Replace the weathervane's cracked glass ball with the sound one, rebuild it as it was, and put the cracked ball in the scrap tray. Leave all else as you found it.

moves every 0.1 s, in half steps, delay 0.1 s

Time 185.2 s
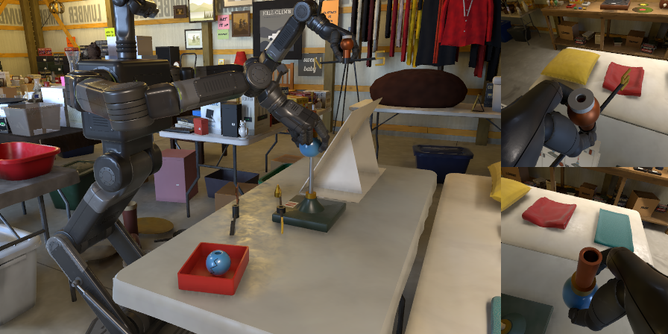C516 R538552512525589538584500445050t515514624i523579625m506579626r490542556l478542551e434522475 L577503592509585448401500483021t514471624i523437625m507435626r490457556l478458551e503517649

R515426584501482498500
R514426586501482498500
R515428584500482500500
R514426586500482500500
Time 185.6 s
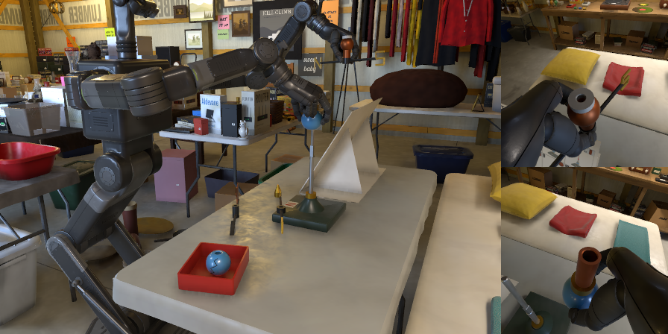C516 R541538529519589541590500457050t514514624i523579625m506579626r490542556l478542551e443515484 L577503592509585448401500483021t514471624i523437625m507435626r490457556l478458551e503517649

R513428583500482500500
R512434574501484498500
R510446561501488498500
R506470543501492498500
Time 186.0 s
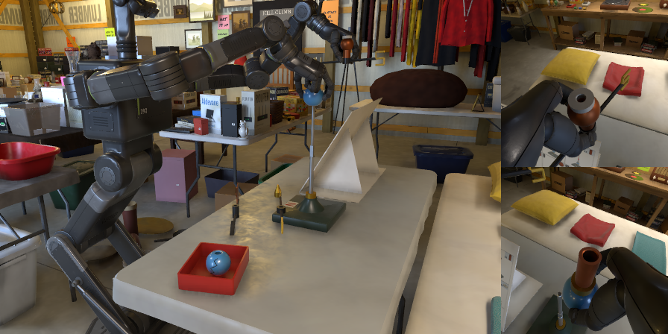C516 R544524546514589543595500468050t515514624i523579625m506579626r490542556l478542551e450507495 L577503592509585448401500483021t514471624i523437625m507435626r490457556l478458551e503517649

R503490529501494498500
R500510513500496500500 Lt504479493
R496516505
R496512501
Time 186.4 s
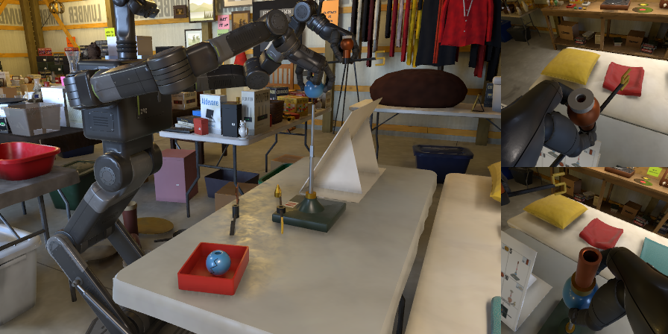C516 R545524552513589543596500472050t515514624i523579625m506579626r490542556l478542551e451508498 L577503592509585448401500483021t515472624i523437625m507435626r490457556l478458551e503517649

hold
hold
hold
hold
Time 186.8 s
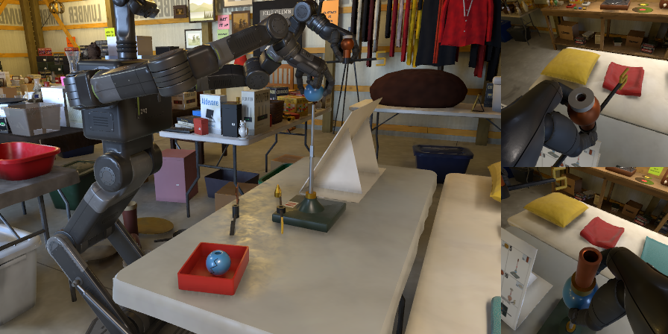C516 R545525552513589543596500472050t515514624i523579625m506579626r490542556l478542551e451508497 L577503592509585448401500483021t516472624i523437625m507435626r490457556l478458551e503517649

R497496497
R496496494
R494496494
hold
hold
